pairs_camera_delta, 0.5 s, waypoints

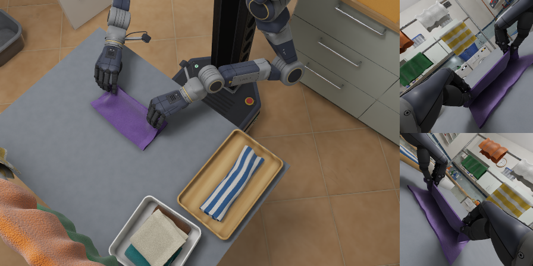R -299 -151 1179, -19 83 53, -2 53 -85, 0, tips 17 40 125, 22 52 126, 2 47 125, -13 47 121, -28 48 109. L -158 -47 1136, -50 59 63, 73 -10 68, 0, tips 16 -40 125, 21 -53 126, 2 -48 126, -13 -47 122, -28 -49 109. Base. Camera 1099, 0 -37 -93

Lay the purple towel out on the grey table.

R: position x=+5 y=-2 z=+12 rotation rx=-0.6 ry=-0.8 rz=+0.1 thumb thumb_x=+3 thumb_y=+35 thumb_z=-19 index index_x=-4 index_y=-23 index_z=-11 middle middle_x=+3 middle_y=-9 middle_z=-5 little little_x=+0 little_y=+1 little_z=+0 | L: position x=+6 y=-2 z=+15 rotation rx=-1.2 ry=-0.2 rz=+0.4 thumb thumb_x=+4 thumb_y=-38 thumb_z=-20 index index_x=-2 index_y=+22 index_z=-10 middle middle_x=+3 middle_y=+10 middle_z=-6 ring ring_x=+0 ring_y=-1 ring_z=+0 little little_x=+0 little_y=-1 little_z=+0 | base forward=+0 left=+0 turn_left=+0.0
